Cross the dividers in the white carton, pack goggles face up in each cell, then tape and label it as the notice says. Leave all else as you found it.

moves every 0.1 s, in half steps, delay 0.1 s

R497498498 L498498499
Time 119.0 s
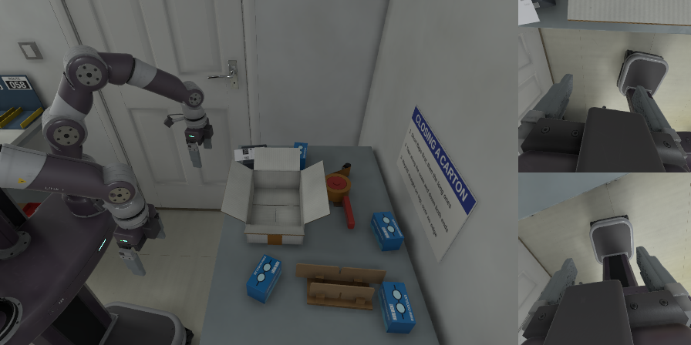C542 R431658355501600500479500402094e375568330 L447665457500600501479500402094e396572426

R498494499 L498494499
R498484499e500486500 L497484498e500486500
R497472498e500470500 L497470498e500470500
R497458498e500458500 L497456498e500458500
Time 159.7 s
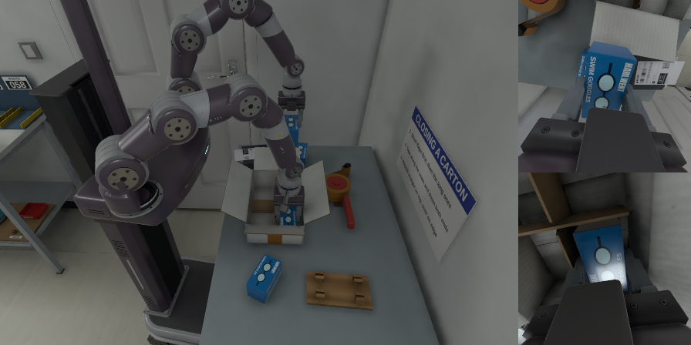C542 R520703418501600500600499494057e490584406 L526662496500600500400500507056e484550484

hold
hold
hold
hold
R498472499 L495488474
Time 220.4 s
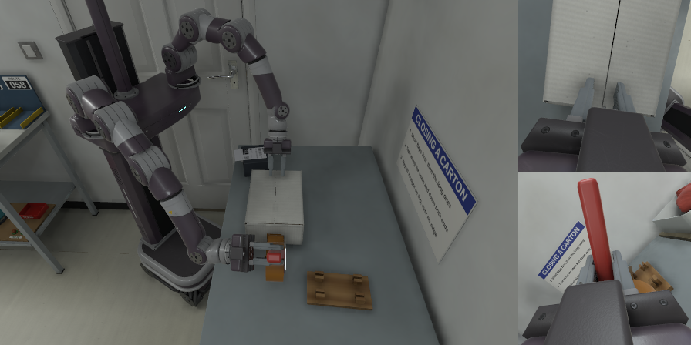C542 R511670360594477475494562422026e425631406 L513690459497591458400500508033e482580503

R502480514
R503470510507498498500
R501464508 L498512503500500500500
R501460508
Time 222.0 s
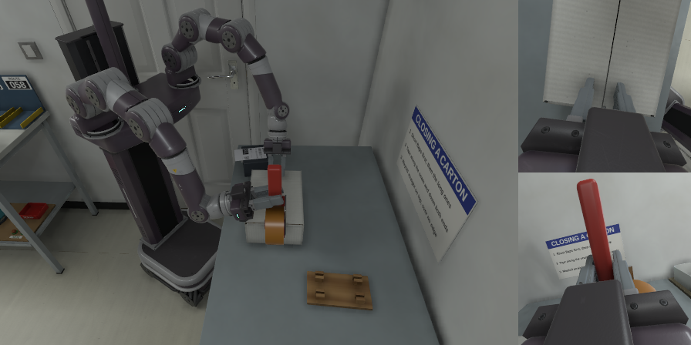C542 R513642389595470492492501400026e431600413 L513690459497590457400500508033e482580503

R507488576466496501500
R507494576466498501500
R507500579466498501500
R507504576466496501500
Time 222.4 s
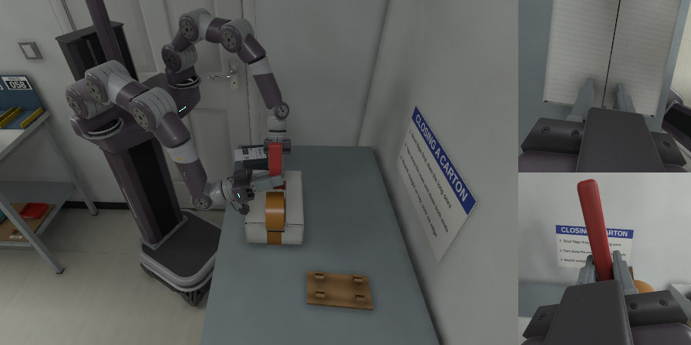C542 R514641404596471501493472404026e434596418 L513690459497590457400500508033e482580503

R507510576465496503500
R505516575465498503500
R505522572465498503500
R504524569468498503500
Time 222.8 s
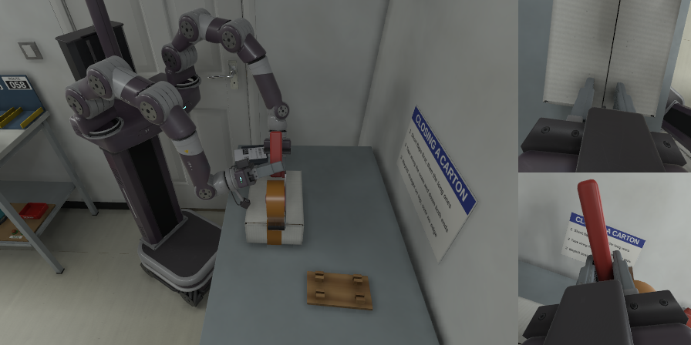C542 R515643419596474510494446416027e436595424 L513690459497590457400500508033e482580503

R505520562476498502500
R504514556486498502500
R503510548494498501500
R503506538502498501500
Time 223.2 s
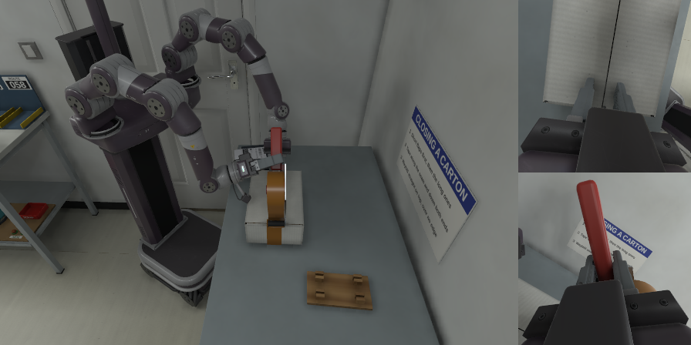C542 R516647431596478514494430429027e438596430 L513690459497590457400500508033e482580503

R501504521
R500504510
R499504502
hold
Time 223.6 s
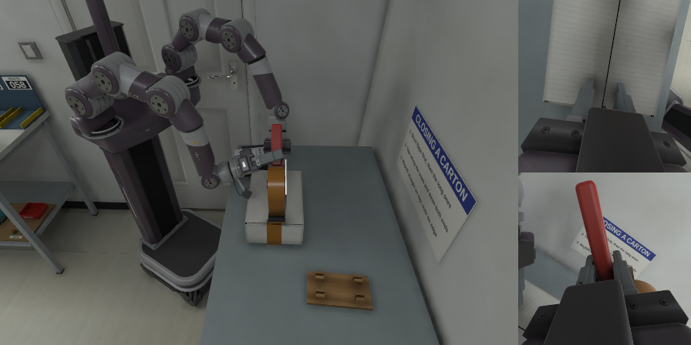C542 R516647435596478515495429430027e439596433 L513690459497590457400500508033e482580502

L499510502
R498504509 L504496501502500501500
R501504518 L517482498502500504467
R500502526507500501500 L543476490503500510500
R498502529507500501500 L565482488502502514500
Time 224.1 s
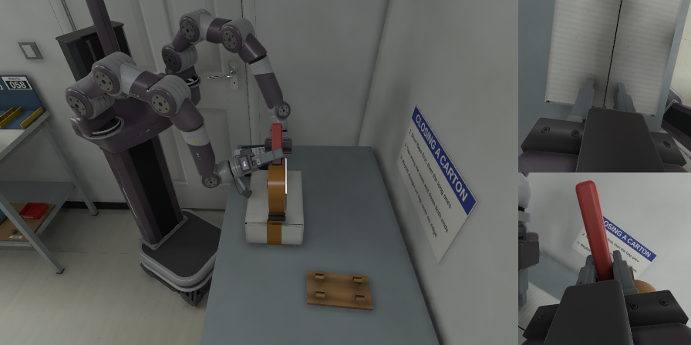C542 R516647437596478515495429430027e440595435 L514689459495591458400499508032e483580503

R498504532504500501500 L574498487502502517500
R500506538502500501500 L571510487502502517500
R501510551497500500500 L545520494
R500514566494498501500 L517526498500500503500
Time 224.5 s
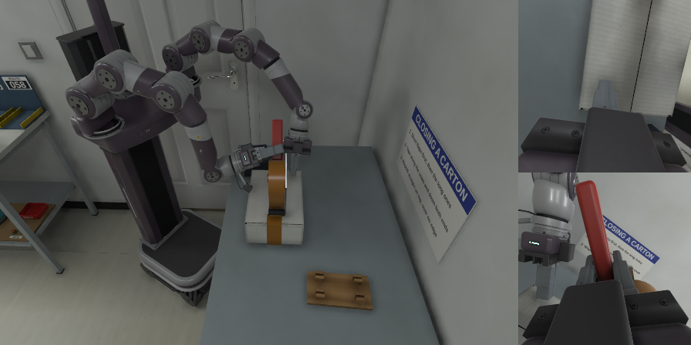C542 R517648443597479515495428431027e441595440 L529688456484590460401487509000e491590502

R499516573492498501500 L500518500
R501516574492500501500
R507516572493500502500
R507514569494500501500
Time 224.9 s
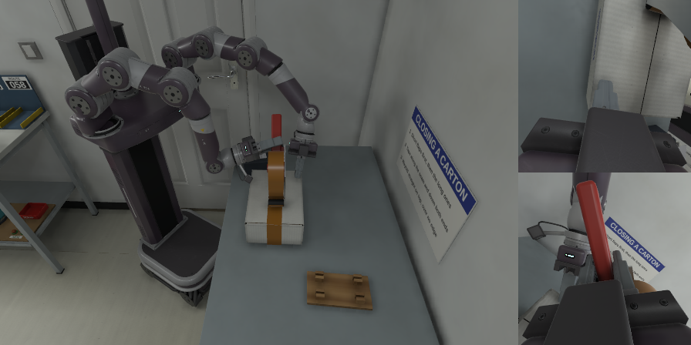C542 R517651458597480517495422438027e443597450 L531690456483590460401486509000e493595502

R504510566497498500500
R504508564499498502500
R505506562
R505506562500500500500
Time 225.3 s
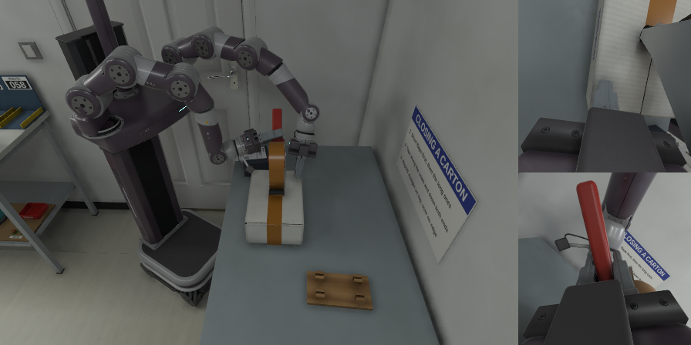C542 R518653472597482518496418443027e444598461 L531690456483590460401485509000e493595502

R504506564500500500500
R505506562502500501500
R505506562499500502500
R505506562
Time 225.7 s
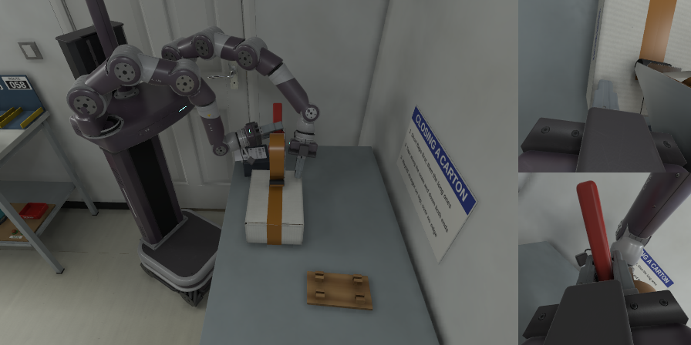C542 R519654485597483519496416445027e443599471 L531690456483590460401485509000e493595502

R504504559500498500500
R504506556500498500500
R504508554497500500500
R503512551496500502500
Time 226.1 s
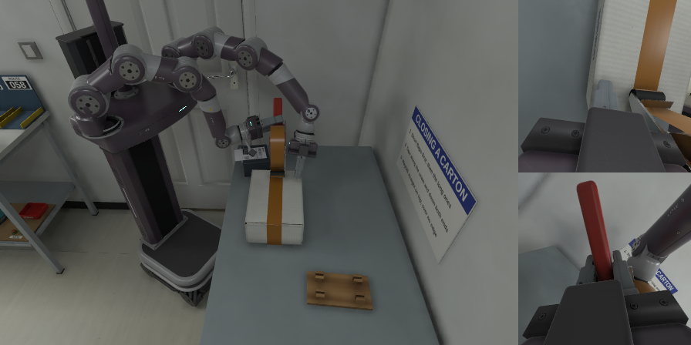C542 R520655498597483520496415448027e442601480 L531690456483590460401485509000e493595502

R504514546493500502500
R502520540489500501500
R502524537489500501500
R501530534486498502500
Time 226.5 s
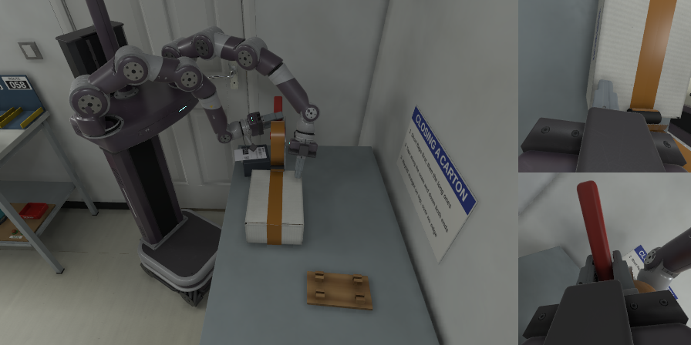C542 R520658508597486520496411455027e440604486 L531690456483590460401485509000e493595502

R503536525486500502500
R502536517482500501500
R499532504486500502500
R498522496492500501500
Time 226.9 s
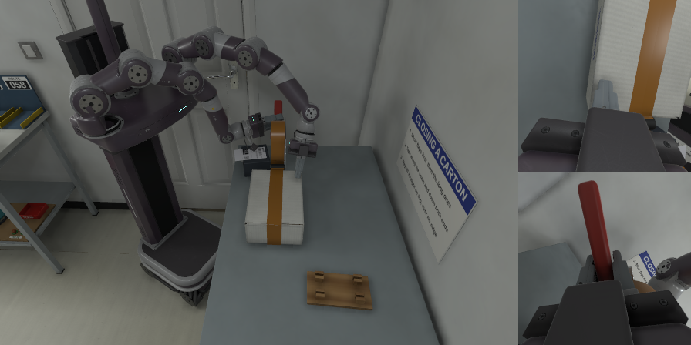C542 R521665515597489522497406466026e440609490 L531690456483590459401485509000e493595502

R497512488497500500500
R498506483
hold
hold
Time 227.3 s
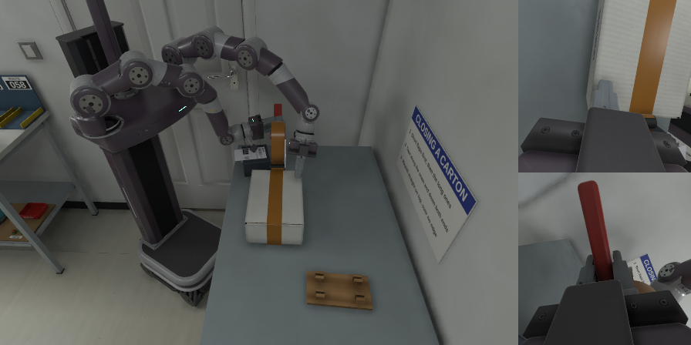C542 R521668515597491523497404472026e440611490 L531690456483590459401486509000e493595502

R499502494
R502498501
R502498507
R501500511
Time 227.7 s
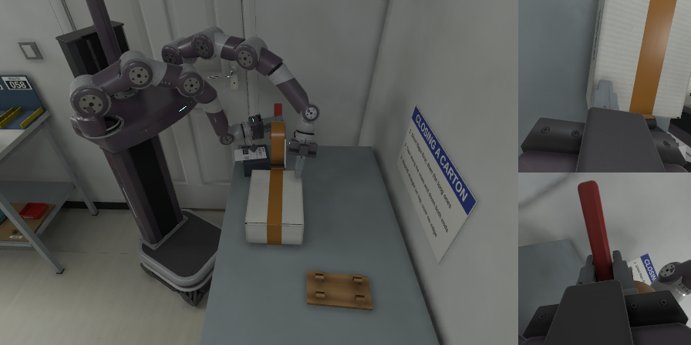C542 R521667516597491523498404471026e440611490 L531690456483590459401485509000e493595502

R499504507
hold
R499500492497500500500
R498500486
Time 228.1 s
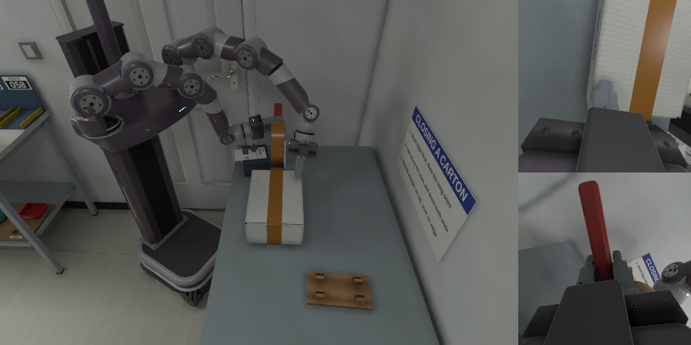C542 R521668517597490523498405469026e439612491 L531690456483590460402485509000e493595502

R499500484496500499500
R499500482
L497514500
hold
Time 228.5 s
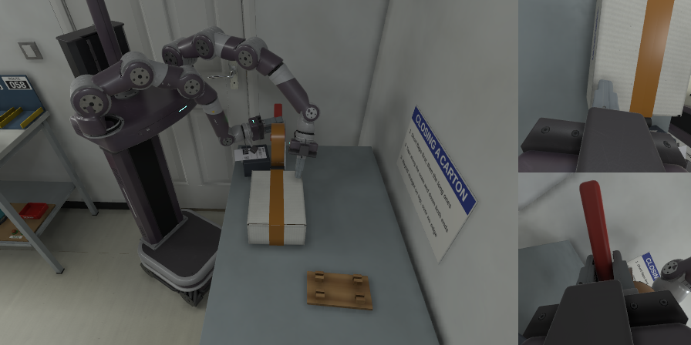C542 R521669515597490523498405468027e440612490 L531690456483590459401486509000e493595502

hold
R500508490
R500518490494502501500
R499522489
R499520489494502501500
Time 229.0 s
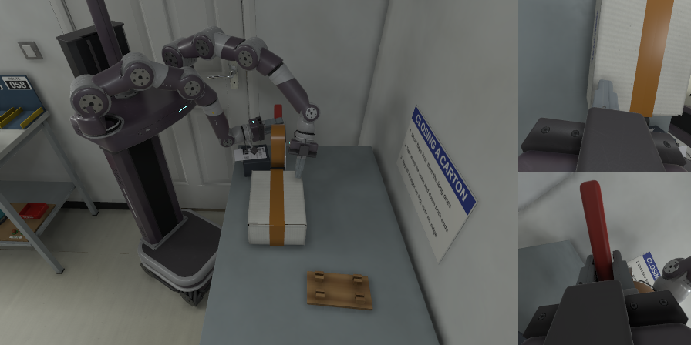C542 R521670515597490523498405468026e440614490 L531690456483590459401486509000e493595502

R497518488497502500500
R498516486500502500500
R498514486500502500500
R500512487500502500500
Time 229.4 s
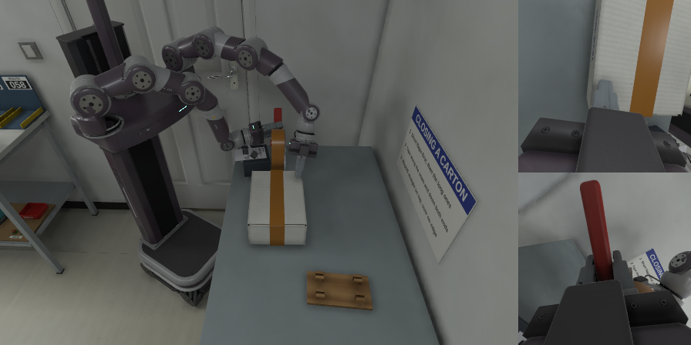C542 R521674514597489523498406465027e439618489 L531690456483590459401486509000e493595502

R499506489
R499502492
hold
hold
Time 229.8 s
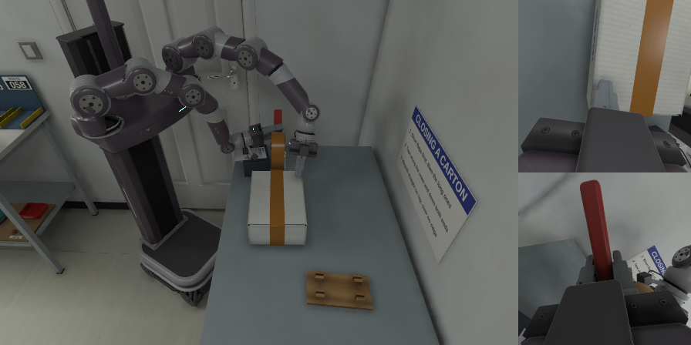C542 R521676513597488523498407462027e439620489 L531690456483590459401486509000e493595502

R499500504
R501496516 L496508502
R502478524490500500500 L498486509
R503462525484500501500 L501458518500500497500
R499450524479500501500 L506430538499498494500
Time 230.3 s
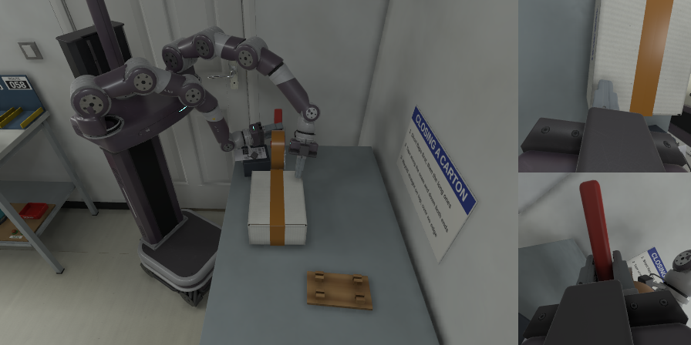C542 R521675516597489522498406465026e439619491 L531690456483590460402485509000e493594503

R495446516477500500500 L509418557499500494500
R494450498477500500500 L512424570499500494500
R496460479479500501500 L514436569501500493500
R497472462484498501500e514460475 L513456555e496470525
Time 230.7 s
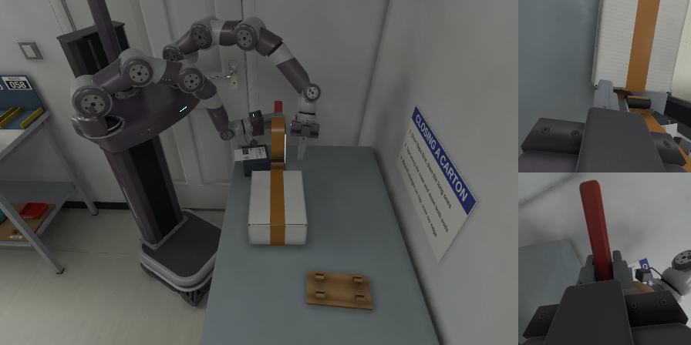C542 R521665519597494523498402479026e439606492 L534675467487590459401489508000e491580510

R497480455488500499500 L509470537500500497500
R497488468493500499500 L501484521
R497492488496500499500
L496498502501500498500
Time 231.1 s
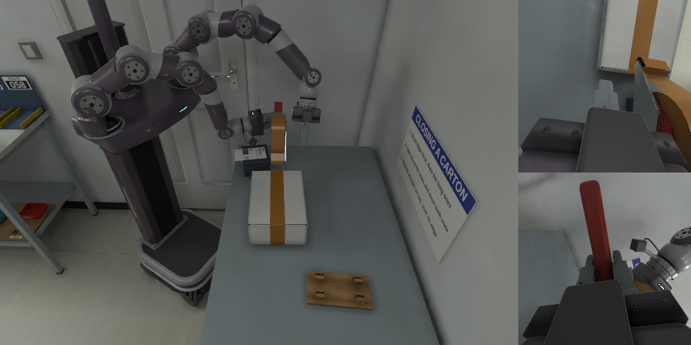C542 R521661511597496524499401487026e441600488 L536669476489590458401492508000e490574516

L497498500
R497498500
hold
hold
L497496498
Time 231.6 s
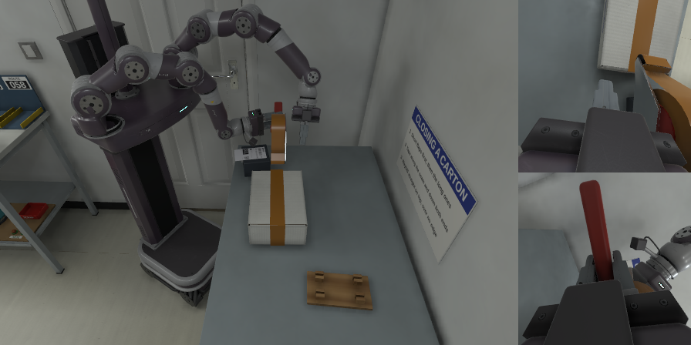C542 R521661511597496524499401488026e441600488 L536669476490591459401492508000e490573516

hold
hold
hold
R494494465
R492494425 L495498504
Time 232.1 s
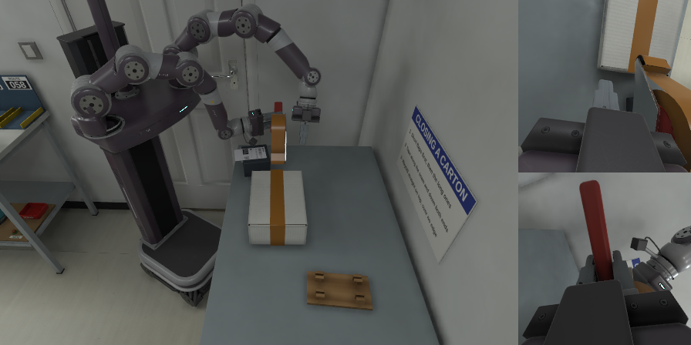C542 R521661511597496524499401488026e441600488 L536669476490591459401492508000e490573516

R490494393 L487498523
R489492380 L477498548
R487492376 L468498574
R488488382 L464498589
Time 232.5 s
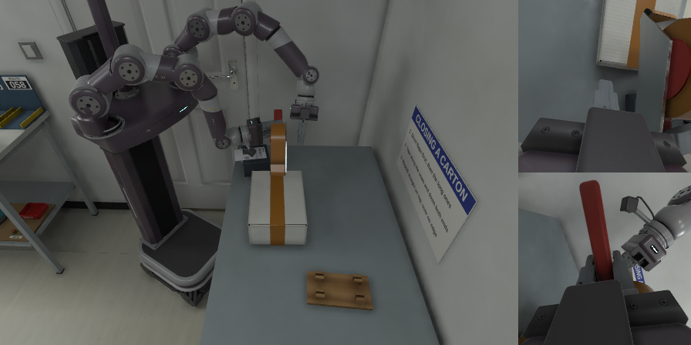C542 R520660492597496524499401488026e443597474 L534669481490591459401492508000e489571519

R489470400 L466498585
R494444419499502502500 L472498569
R505428425497512510500 L481498541
R514426420497522520500
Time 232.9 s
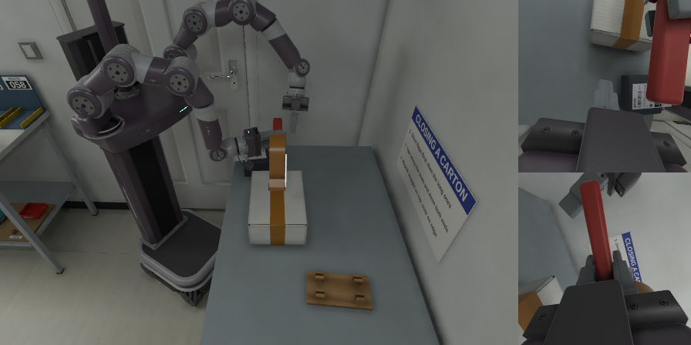C542 R518655470597497524500401488026e443591457 L528669497490590458401492508000e486566528

R519438401495532526500
R518458382493536528500
R515472370494538531500
R510478366494536531500
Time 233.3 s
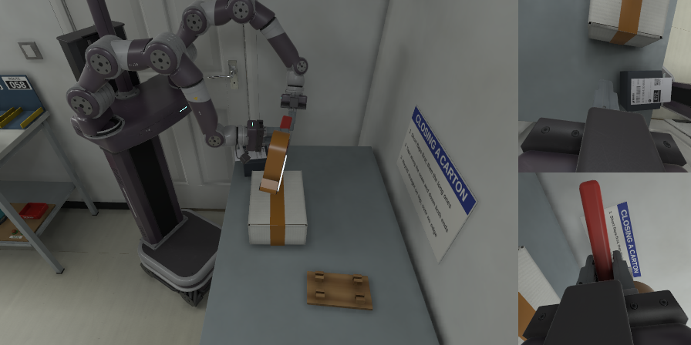C542 R522643450599513504514402488026e437572451 L527669499489591459401492508000e486565529

R503482366494536533500
R496490365496534535500
R491498369498530539500
R484510371501526544500
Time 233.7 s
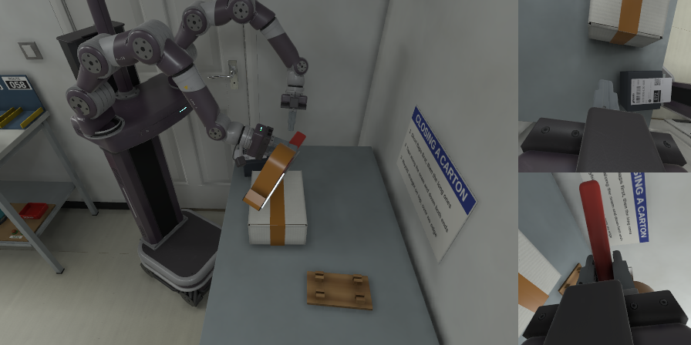C542 R524641422591536481533407484026e432563443 L527669499489591459401492508000e486565529

R466534387510522556500
R447560405516518564500
R437576421521514567500
R439582432519510560500
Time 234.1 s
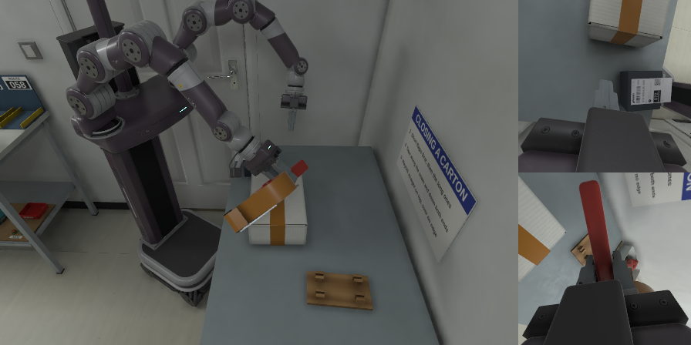C542 R518648398568568472561427470026e431563434 L527669499489591459401492508000e486565529

R456584436510508539500
R491574460
R504546482
hold
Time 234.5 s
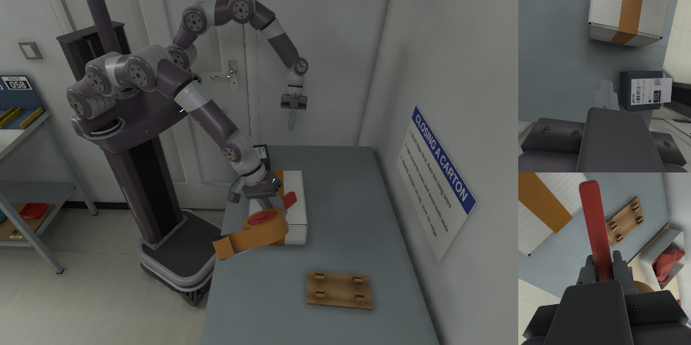C542 R511666387544587478577451460026e435574426 L527669499489591459401492508000e486565529

R499494502
L496498502
R497498500
hold
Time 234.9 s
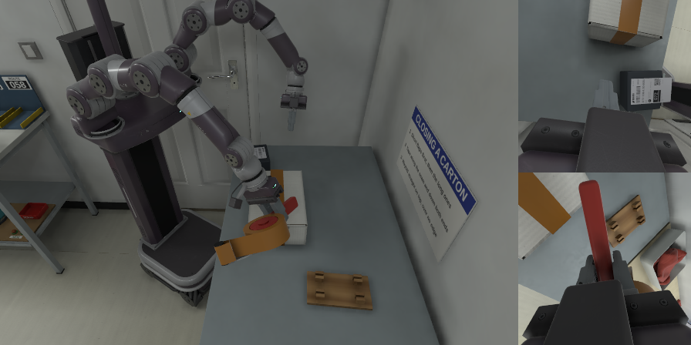C542 R512668386544586477577450461026e436576425 L527669499489591459401492508000e486565529

hold
R498496499
hold
hold
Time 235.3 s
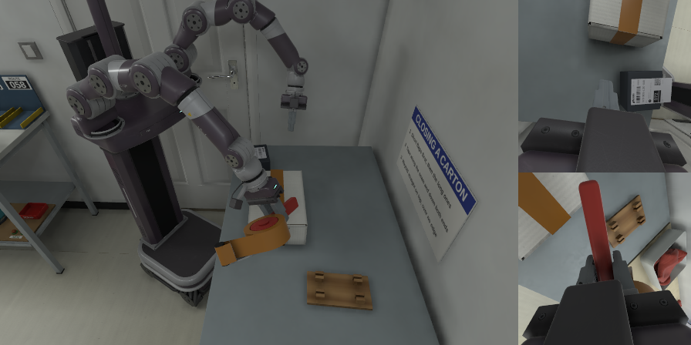C542 R512668386544587477577450461026e436577425 L527669499489591459401492508000e486565529

hold
R468504485509524502500 L476498517506500499500
R442510470519550502500 L453500534514500495500
R429514465524566501500 L432500551527500491500
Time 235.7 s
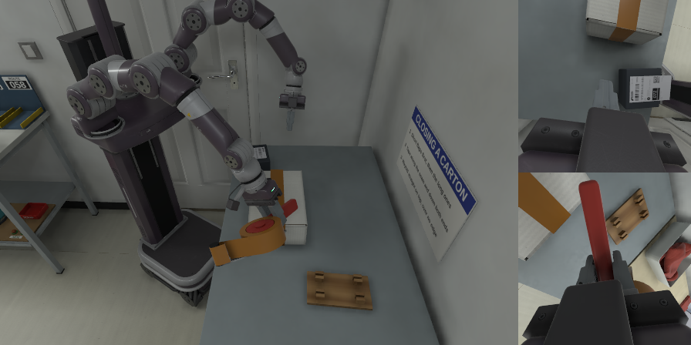C542 R509670384541588476572453449026e436577425 L525669501490592461401492508000e485564529

R431512469526570500500e493502489 L420500564539500490500e455444490
R434510471523572500500 L415500570546500490500
R437510474521572499500 L417500570546500490500
R440510476518572499500 L426500559535500491500
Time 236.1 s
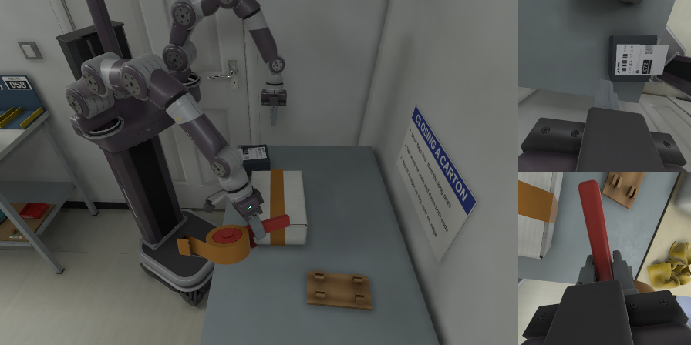C542 R495673377530592475536465413026e433576421 L509669514497599487400498506000e476554528

R440508479518574499500 L442498546519500495500
R442506480517574498500 L465498526510500497500
R444504481516574499500 L486498512
R445504483513574500500
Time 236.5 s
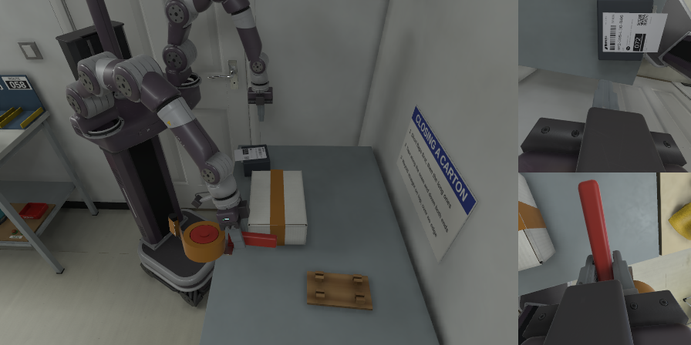C542 R483675373519595476484479404026e430575418 L499669521501600499400501506000e469549528

R447504484513574500500
R447504487511574499500
R447502487508576499500
R447500487507576501500
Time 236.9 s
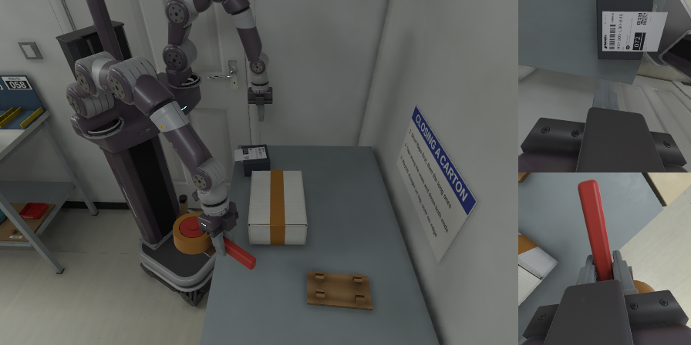C542 R473677369509597477435488425026e427575415 L499669521500600500400500506000e469549527

R447500487506576499500
R449500488503576500500
R449500488503576500500
R449498488503576500500
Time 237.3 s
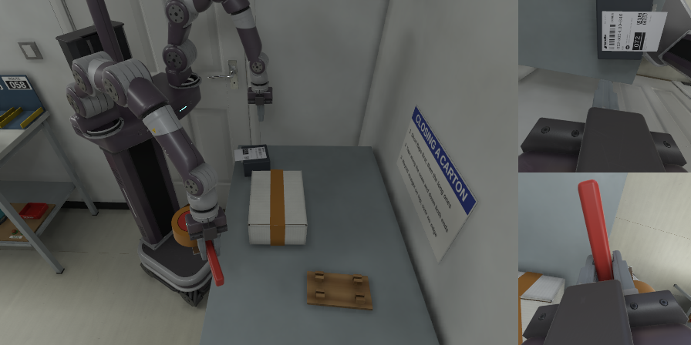C542 R462678366498598479405491470026e425575413 L499669521500600500400500506000e469549527

R447498489500576500500
R447498489499576502500
R449498488499576502500
R447498487497574500500
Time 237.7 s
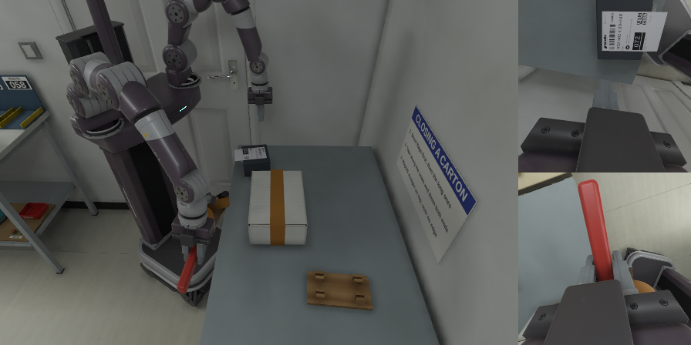C542 R452678363487598482404492525026e422576410 L499669521500600500400500506000e469549527

R447496487494576501500
R447496487492574501500
R447496487492574501500
R445496483492574501500
